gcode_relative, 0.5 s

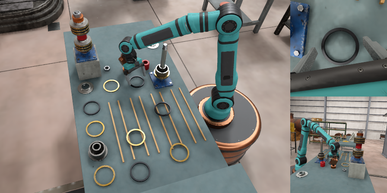R 602 -199 34, -15 36 -92, 92 38 0, 110. Camera 890 746 1111, -22 -58 -79, -95 30 4

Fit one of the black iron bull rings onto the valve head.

G91 G1 X-0.1 Y-0.1 Z-11.7
